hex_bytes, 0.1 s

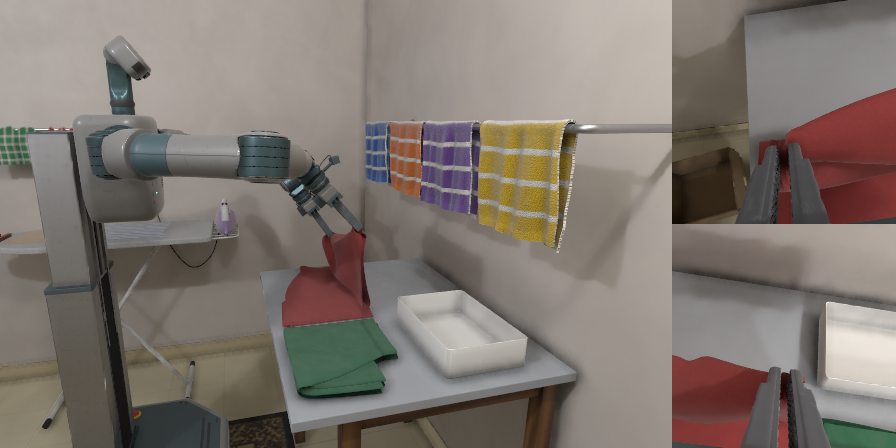R 63 307 1218, 64 75 17, 26 0 -97, 8. L -29 428 1580, 55 82 14, 25 -1 -97, 10. Base. Camera 1392, 0 24 97, 100 0 0

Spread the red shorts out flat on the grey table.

7B17FF7E38028547FFF747F77FD7F6804837805F52800800800
